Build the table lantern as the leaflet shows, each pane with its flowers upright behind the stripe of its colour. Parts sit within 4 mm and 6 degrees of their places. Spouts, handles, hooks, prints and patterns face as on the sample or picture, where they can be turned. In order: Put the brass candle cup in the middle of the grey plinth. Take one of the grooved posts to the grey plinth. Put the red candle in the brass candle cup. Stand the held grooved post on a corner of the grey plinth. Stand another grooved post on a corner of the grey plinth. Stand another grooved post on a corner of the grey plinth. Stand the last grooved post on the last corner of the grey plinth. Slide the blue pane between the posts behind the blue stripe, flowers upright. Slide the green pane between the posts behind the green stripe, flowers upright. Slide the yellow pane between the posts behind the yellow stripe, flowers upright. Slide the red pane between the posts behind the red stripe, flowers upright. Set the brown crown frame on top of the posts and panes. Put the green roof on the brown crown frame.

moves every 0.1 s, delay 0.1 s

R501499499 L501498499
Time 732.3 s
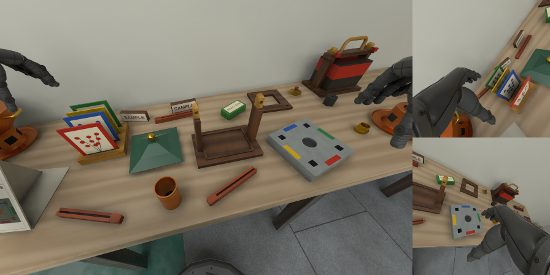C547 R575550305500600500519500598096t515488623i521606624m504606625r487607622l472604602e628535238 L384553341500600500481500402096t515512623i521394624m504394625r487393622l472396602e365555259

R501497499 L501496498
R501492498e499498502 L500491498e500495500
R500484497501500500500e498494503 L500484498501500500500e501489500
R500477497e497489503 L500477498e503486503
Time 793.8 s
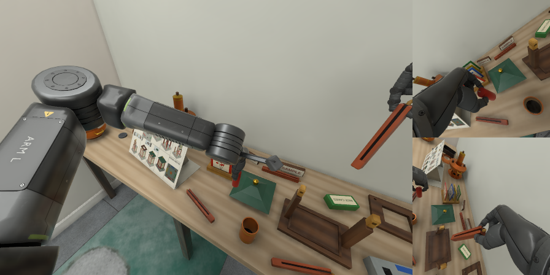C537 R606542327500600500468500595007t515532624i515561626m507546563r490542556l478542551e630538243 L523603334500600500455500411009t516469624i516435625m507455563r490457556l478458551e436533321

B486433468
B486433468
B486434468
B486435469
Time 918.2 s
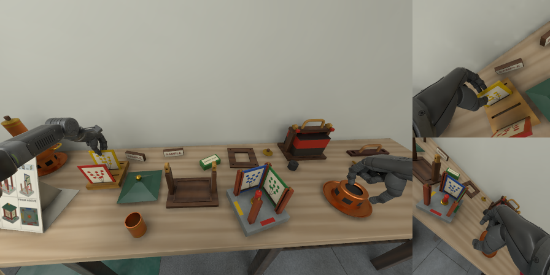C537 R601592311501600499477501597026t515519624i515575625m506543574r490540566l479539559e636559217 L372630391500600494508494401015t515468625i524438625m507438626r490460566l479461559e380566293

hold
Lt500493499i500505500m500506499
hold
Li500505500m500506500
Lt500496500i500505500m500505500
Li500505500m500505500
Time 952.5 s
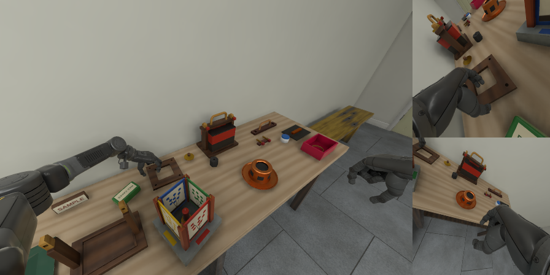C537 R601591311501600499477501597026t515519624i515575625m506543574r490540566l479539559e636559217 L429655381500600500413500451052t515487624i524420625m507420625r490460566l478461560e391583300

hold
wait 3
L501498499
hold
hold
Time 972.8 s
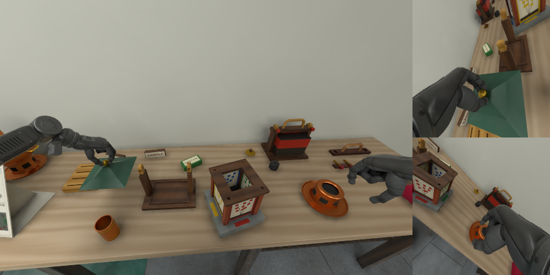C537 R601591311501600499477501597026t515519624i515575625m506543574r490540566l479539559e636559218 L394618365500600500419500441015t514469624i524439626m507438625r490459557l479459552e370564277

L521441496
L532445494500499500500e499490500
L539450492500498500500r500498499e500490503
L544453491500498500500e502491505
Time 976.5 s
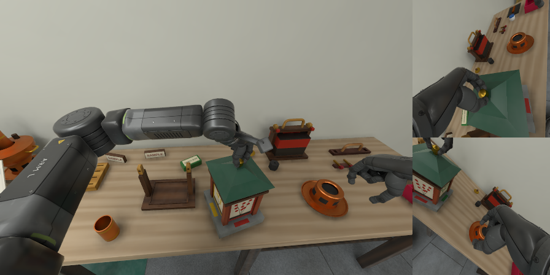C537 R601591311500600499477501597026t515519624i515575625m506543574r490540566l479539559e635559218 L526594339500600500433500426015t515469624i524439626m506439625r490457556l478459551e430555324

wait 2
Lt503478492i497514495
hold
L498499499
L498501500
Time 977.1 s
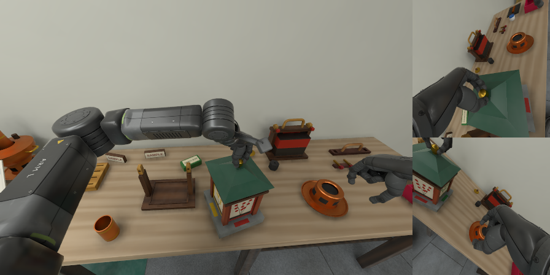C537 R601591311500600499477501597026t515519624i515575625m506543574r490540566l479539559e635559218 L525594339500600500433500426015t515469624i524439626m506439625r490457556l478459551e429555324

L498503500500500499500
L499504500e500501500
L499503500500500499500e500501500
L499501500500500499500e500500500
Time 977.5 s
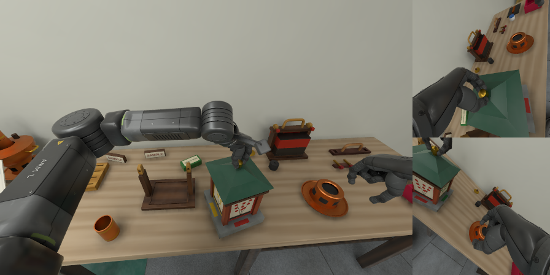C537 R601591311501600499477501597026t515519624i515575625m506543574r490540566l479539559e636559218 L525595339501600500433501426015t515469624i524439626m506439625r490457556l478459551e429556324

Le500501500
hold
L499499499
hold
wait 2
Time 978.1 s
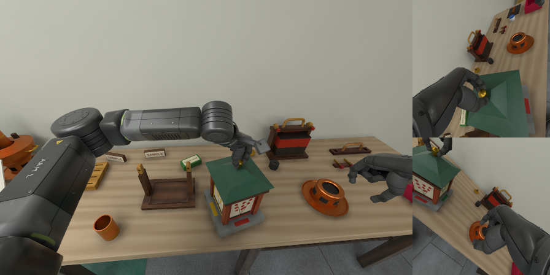C537 R601591311500600499477501597026t515519624i515575625m506543574r490540566l479539559e636559218 L525595339502600500433501426015t515469624i524439626m506439625r490457556l478459551e428556324

L499499500
L499500500
L499502500
L499503499
L499504499
L499505499500501499500t502478492
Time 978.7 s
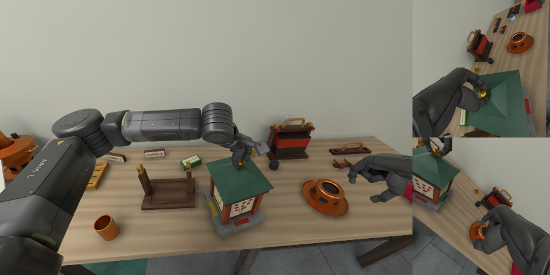C537 R601591311500600499477501597026t515519624i515575625m506543574r490540566l479539559e636559218 L525596340502600500433501426015t515469624i524439626m506439625r490457556l478459551e428556324

L498505499
L498505500
hold
L499501500
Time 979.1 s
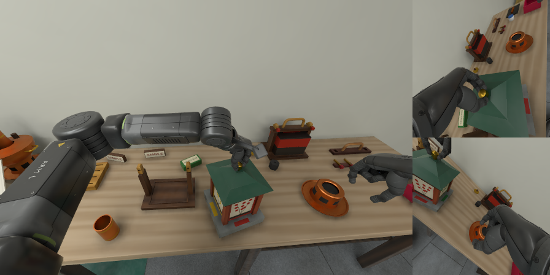C537 R601591311500600499477501597026t515519624i515575625m506543574r490540566l479539559e636559218 L525599339502600500433502426015t515469624i524439626m506439625r490457556l478459551e428558324

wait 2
Lt501489497i499507498m500505498
Lt501500500i500500501m500501500
Lt500501500i500499500m500499500
Lt500501500i500498500m500498500
Lt500501500i500498499m500498500
L498500499t500502500i500497500m500497500
Lt500508500i499491500m500491500r500502503l500500502
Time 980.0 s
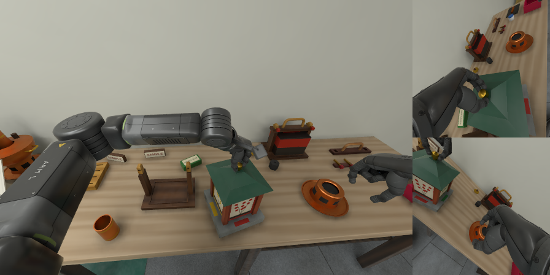C537 R601591311500600499477501597026t515519624i515575625m506543574r490540566l479539559e636559218 L526599340502600500433502426020t515471624i525437626m506437625r490457556l478459551e428558324

Lt500507500i499492500m500492500r500503504l500501503
Lt500504500m500495500r500502506l501502506
hold
L499496499l500500503
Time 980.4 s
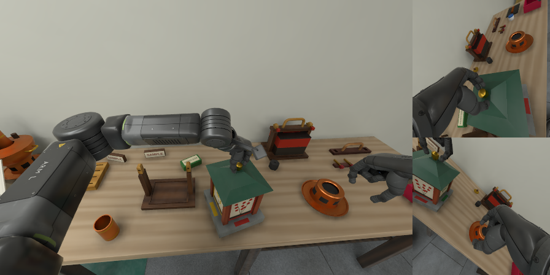C537 R601591311500600499477501597026t515519624i515575625m506543574r490540566l479539559e636559218 L525600340502600500433502426035t515478624i524429626m506428625r490460560l478460554e428558324

L499489499r500500502l500500502
L499478499r500500502l500500502
L499465500r500500502l501501502e504480500
Re500497499 L499455500r500500502e504473499
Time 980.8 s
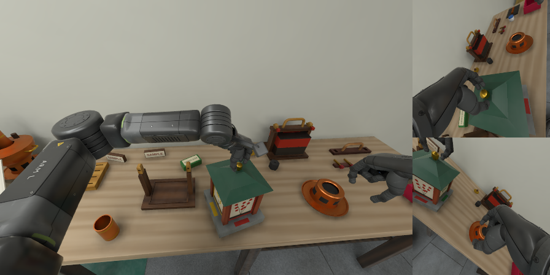C537 R601591311500600499477501597026t515519624i515575625m506543574r490540566l479539559e636559218 L525597339502600500433502426035t515478624i524428626m506428625r490459563l478460558e428557324

L499449499e506469498
L499446499
L499450499
L499459499
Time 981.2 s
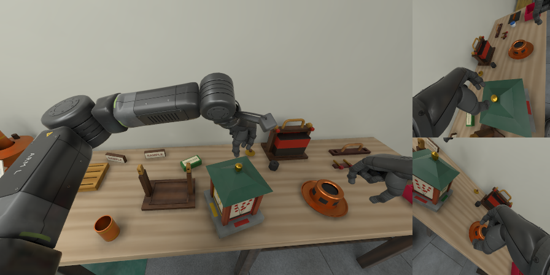C537 R601591312501600500477500597026t515519624i515575625m506543574r490540566l479539559e635559218 L525581340503600500433502426035t515478624i524428626m506428625r490460565l479461559e429547324

L499473499
L498488500
L498495500
hold
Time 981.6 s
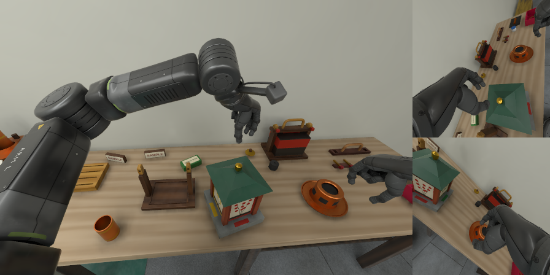C537 R601591311500600499477501597026t515519624i515575625m506543574r490540566l479539559e635559218 L525568340502600500433502426035t515478624i524428626m506428625r490460565l479461559e431541323

hold
hold
hold
hold
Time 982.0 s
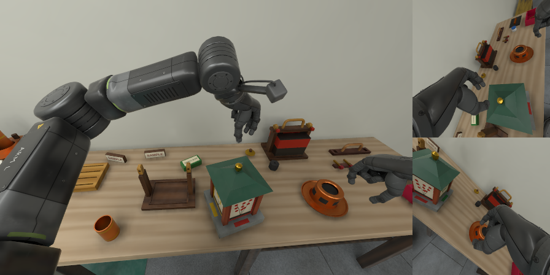C537 R601591311501600499477501597026t515519624i515575625m506543574r490540566l479539559e636559218 L525567340502600500433502426035t515478624i524428626m506428625r490460565l479461559e431541323

hold
hold
hold
hold
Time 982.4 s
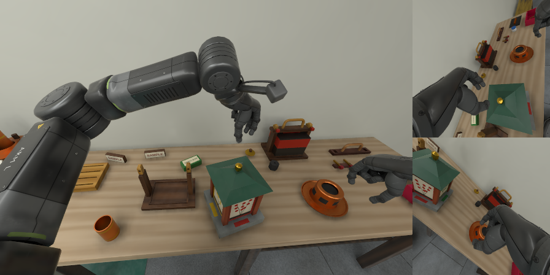C537 R601591311500600499477501597026t515519624i515575625m506543574r490540566l479539559e635559218 L525567340502600500433502426035t515478624i524428626m506428625r490460565l479461559e431541323

done
